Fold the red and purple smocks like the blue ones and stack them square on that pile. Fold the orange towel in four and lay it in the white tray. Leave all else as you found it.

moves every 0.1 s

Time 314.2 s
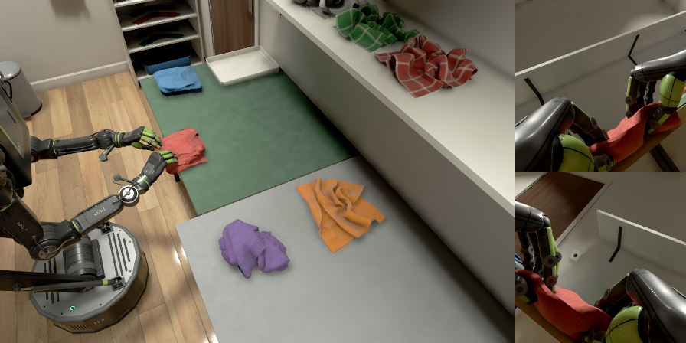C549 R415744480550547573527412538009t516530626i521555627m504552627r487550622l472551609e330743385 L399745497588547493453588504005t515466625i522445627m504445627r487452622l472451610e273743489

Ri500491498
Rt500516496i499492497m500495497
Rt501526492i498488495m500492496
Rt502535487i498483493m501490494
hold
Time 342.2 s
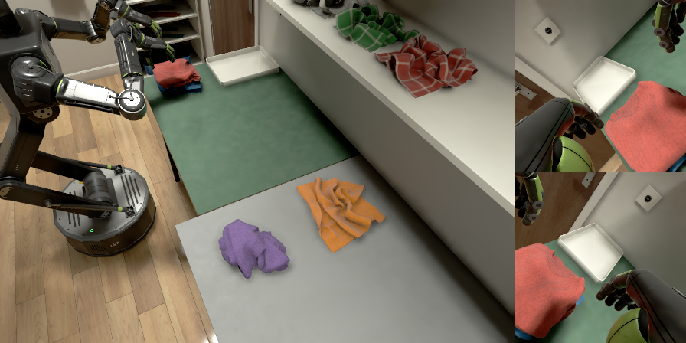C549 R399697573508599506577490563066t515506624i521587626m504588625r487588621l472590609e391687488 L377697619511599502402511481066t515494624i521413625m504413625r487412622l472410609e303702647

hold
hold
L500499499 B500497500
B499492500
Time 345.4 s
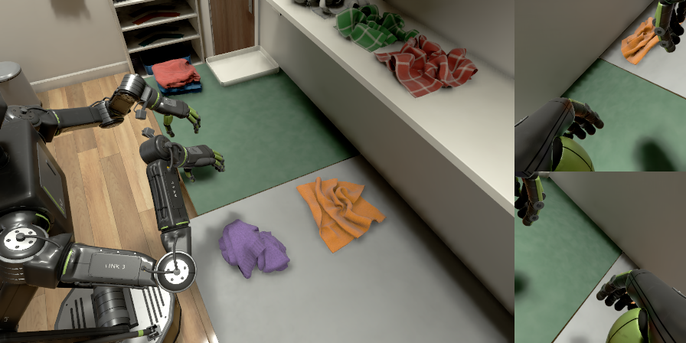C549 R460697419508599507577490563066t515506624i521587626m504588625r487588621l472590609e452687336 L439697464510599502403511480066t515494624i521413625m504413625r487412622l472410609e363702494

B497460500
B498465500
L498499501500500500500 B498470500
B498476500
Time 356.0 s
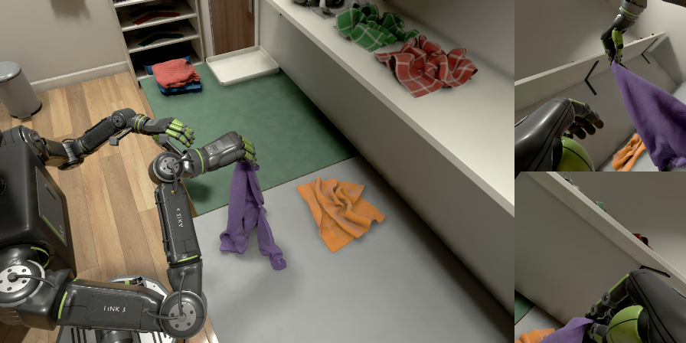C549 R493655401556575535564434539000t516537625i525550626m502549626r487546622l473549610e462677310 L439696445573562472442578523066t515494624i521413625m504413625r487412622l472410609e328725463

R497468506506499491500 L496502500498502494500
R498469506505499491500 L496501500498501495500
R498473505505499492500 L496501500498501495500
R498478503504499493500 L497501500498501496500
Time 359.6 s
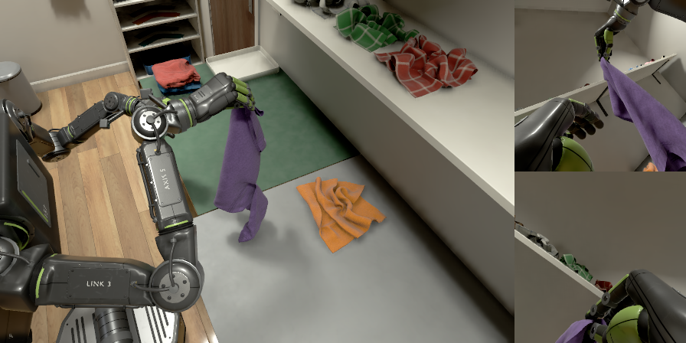C549 R492617405566562543552421533000t516537625i525550626m502549626r487546622l473549610e463650314 L437674446578553467451585520066t515494624i521413625m504413625r487412622l472410609e325707456

hold
hold
hold
hold
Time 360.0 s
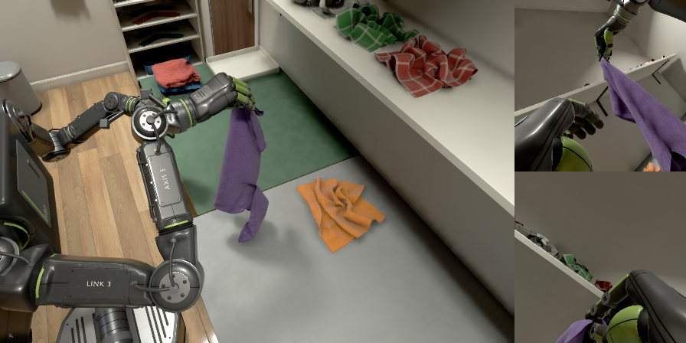C549 R492617405566562543552421533000t516537625i525550626m502549626r487546622l473549610e463650314 L437674446578553467451585520066t515494624i521413625m504413625r487412622l472410609e325707456

hold
hold
hold
hold
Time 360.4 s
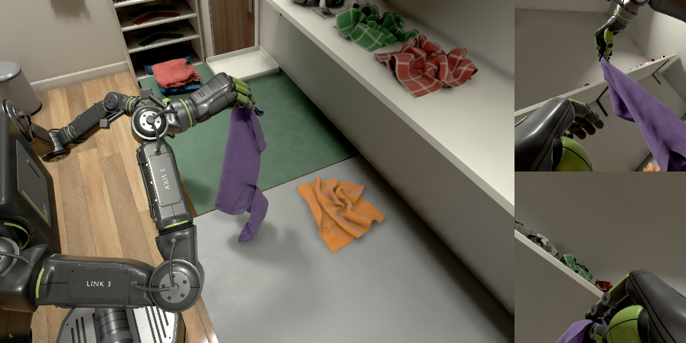C549 R492617405566562543552421533000t516537625i525550626m502549626r487546622l473549610e463650314 L437674446578553467451585520066t515494624i521413625m504413625r487412622l472410609e325707456

hold
hold
hold
hold
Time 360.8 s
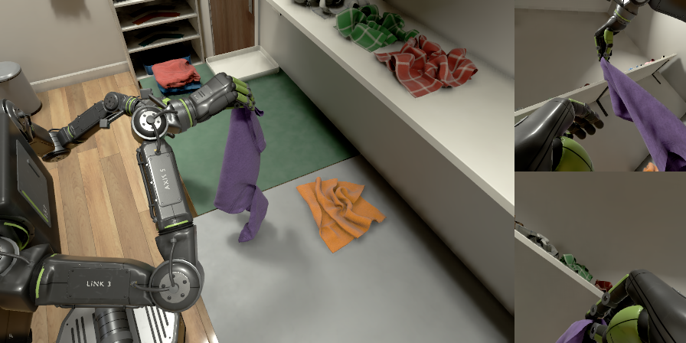C549 R492617405566562543552421533000t516537625i525550626m502549626r487546622l473549610e463650314 L437674446578553467451585520066t515494624i521413625m504413625r487412622l472410609e325707456

hold
hold
hold
hold
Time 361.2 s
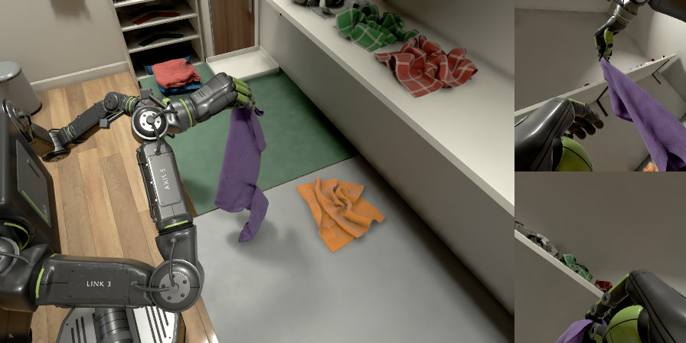C549 R492617405566562543552421533000t516537625i525550626m502549626r487546622l473549610e463650314 L437674446578553467451585520066t515494624i521413625m504413625r487412622l472410609e325707456

hold
hold
hold
hold
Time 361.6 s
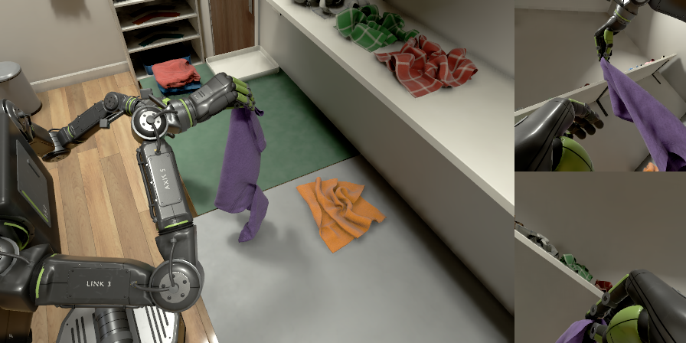C549 R492617405566562543552421533000t516537625i525550626m502549626r487546622l473549610e463650314 L437674446578553467451585520066t515494624i521413625m504413625r487412622l472410609e325707456

hold
hold
hold
hold
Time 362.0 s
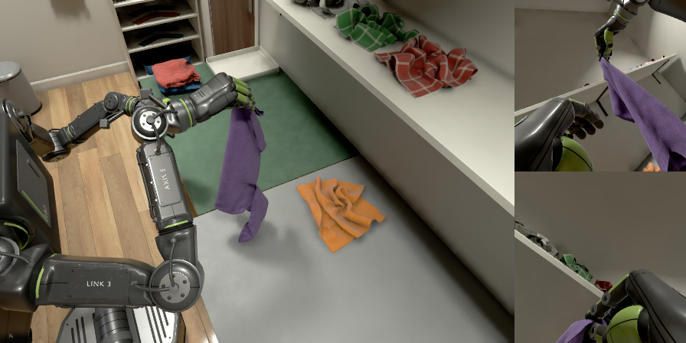C549 R492617405566562543552421533000t516537625i525550626m502549626r487546622l473549610e463650314 L437674446578553467451585520066t515494624i521413625m504413625r487412622l472410609e325707456

hold
hold
hold
hold
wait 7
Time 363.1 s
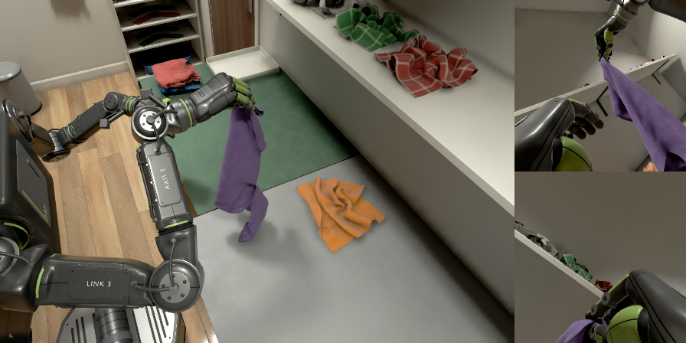C549 R492617405566562543552421533000t516537625i525550626m502549626r487546622l473549610e463650314 L437674446578553467451585520066t515494624i521413625m504413625r487412622l472410609e325707456

R499494499500502500500 L500499499498500500500t500497500i500501500m500501500r500503500l500503500
R499489499500505499500 L501500499495500500500t501489500i500506500m500503500
R500485500500507499500 L501502500492500499500t500495500i500502500m500501500
R500482500500508499500 L502503500490499499500t501486499i500508500m500505499
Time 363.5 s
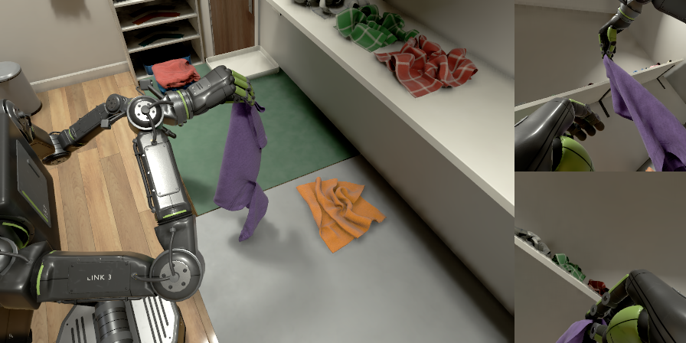C549 R493612405570561538553421529000t516537625i525550626m502549626r487546622l473549610e463647317 L438675446578549463451587513056t515487625i521416625m504415625r487415622l472413609e326708454

R499479500501509499500 L503503500489499500500t500504500i500499500m500501500
R499479500501510499500 L503502499489499500500
R500480500500510499500 L503502499489499500500
R501481500500509499500 L503503498489500500500i500499500
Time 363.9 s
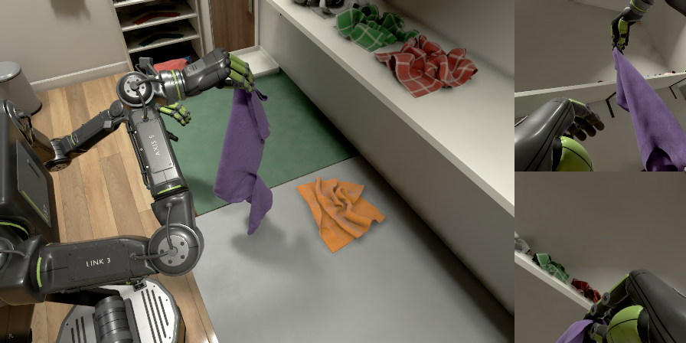C549 R493604405575560528556420521000t516537625i525550626m502549626r487546622l473549610e463640326 L440676446579542455451587497059t515490625i521416625m504416625r487415622l472413609e327711449

R501481500500509499500 L503503497489500500500t500501500
R500481500500510499500 L504503497489499500500
R500481500501510499500e495481514 L504502498489499500500
R500482501501509499500 L504503497489499500500
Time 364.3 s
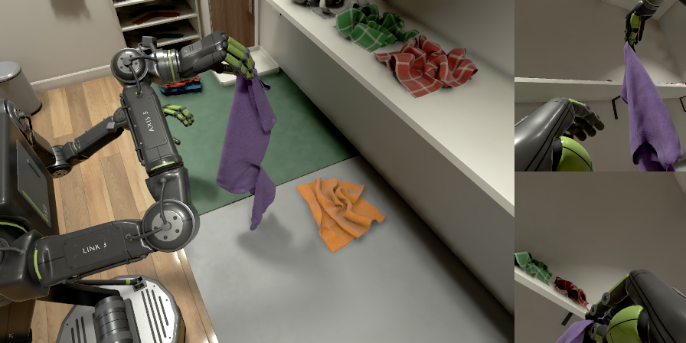C549 R494596405579559516558419512000t516538625i525550626m502549626r487546622l473549610e461632333 L442678445579534449451585482060t515491625i521416625m504416625r487415622l472413609e328714444

R501482500500509499500 L504503497489499500500
R501482500500509499500 L504503496489499500500
R501483500500510499500 L504502495489500500500
R501483500500510499500 L505502495489500500500
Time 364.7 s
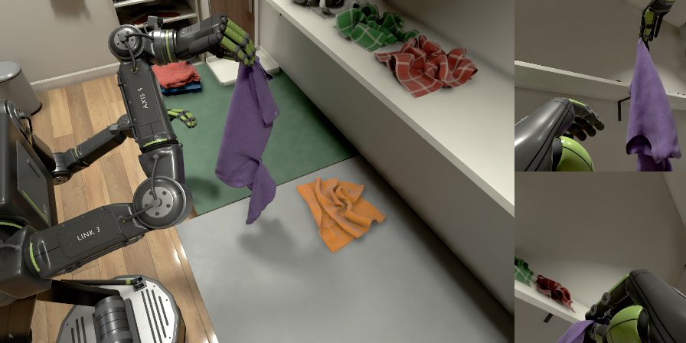C549 R495589406581558505558419504000t515538625i525550626m502549627r487546622l473549610e457624339 L444679444579525445451581467060t515491625i521416625m504416625r487415622l472413609e330716439

R501483500500510499500 L505503495489499500500
R501483500500510500500 L505503493489499500500
R501483500501509499500 L506503492489499500500
R501484500501509499500 L506503491489499500500
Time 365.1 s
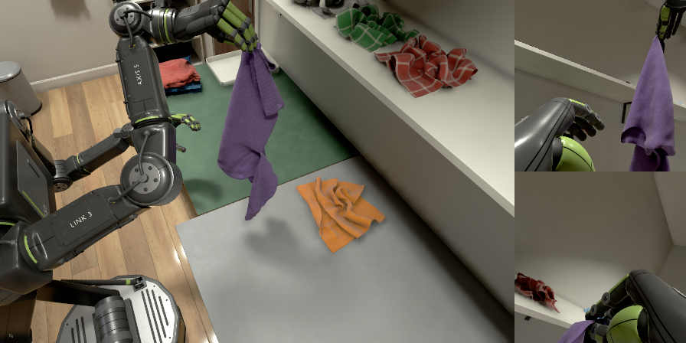C549 R496582406581558493558418495000t515538625i525550626m502549627r487546622l473549610e453617346 L447681441580515442452574452060t515491625i521416625m504416625r487415622l472413609e331718433

R502484500500510499500 L506503491489499500500
R502485500500510499500 L507503490489500500500e503502492
R502485501500509499500e483480513 L507503490489499500500e501500497
R502485501500509500500e481478512 L507503490490499500500e501500497
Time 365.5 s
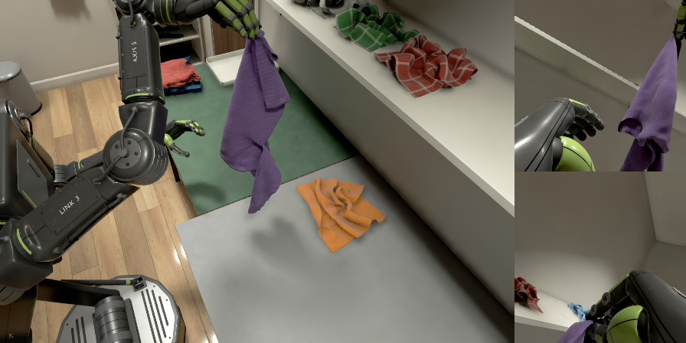C549 R497576407580557480556418487000t515538625i525550626m502549627r487546622l473549610e446609353 L450682437581505441453564440060t515491625i521416625m504416625r487415622l472413609e332719429

R501486500500508499500e480482513 L506502489490500500500e502501495
R501488499500507499500e482487513 L506502490491500500500e503502494
R501491498501506500500e485490511 L505502492494499500500e503501494
R500493498501504500500e489493508 L503500494496499500500
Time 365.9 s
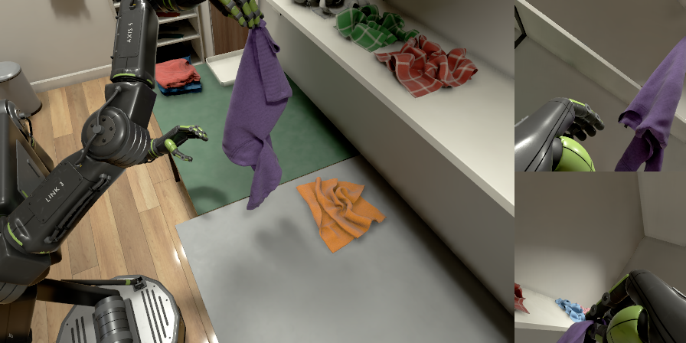C549 R498571407577557472554418481000t515538625i525550626m502549627r487546622l473549610e438603358 L453683434581498442453557432060t515491625i521416625m504416625r487415622l472413609e333719426

Re495497504
L500499498
R499499498500500499500
hold
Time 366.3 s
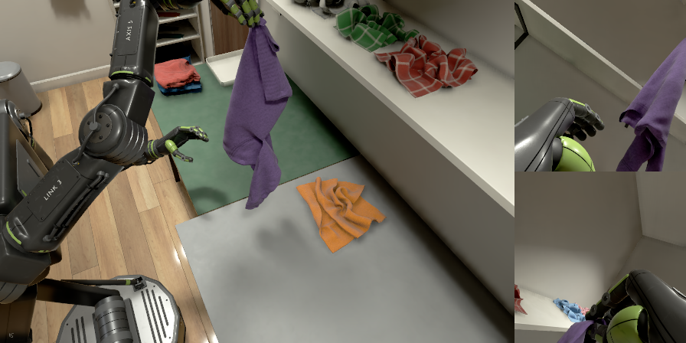C549 R498571407577557472553418480000t515538625i525550626m502549627r487546622l473549610e437602359 L453683434581497442453556432060t515491625i521416625m504416625r487415622l472413609e333720425

hold
hold
R499499497
hold
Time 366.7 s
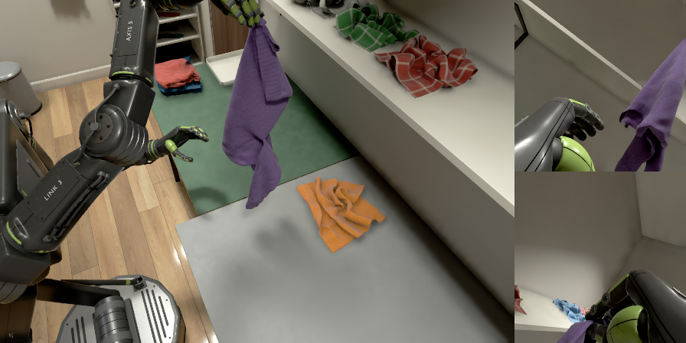C549 R498571407577557472553418480000t515538625i525550626m502549627r487546622l473549610e437602359 L453683434581497442453556432060t515491625i521416625m504416625r487415622l472413609e333719425

R500499497
hold
hold
hold
